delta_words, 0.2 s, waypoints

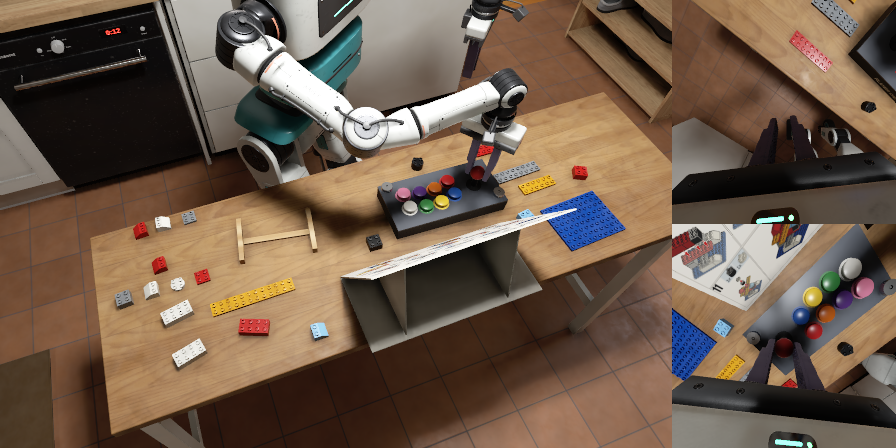R 338 950 786, 0 100 0, -84 0 54, 33. L 350 893 1090, 0 100 0, -42 0 -91, 24. Base. Camera 1046, -1 83 55, 100 1 0

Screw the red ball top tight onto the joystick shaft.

R right 0 cw 16 close 32 L right 0 B500500500
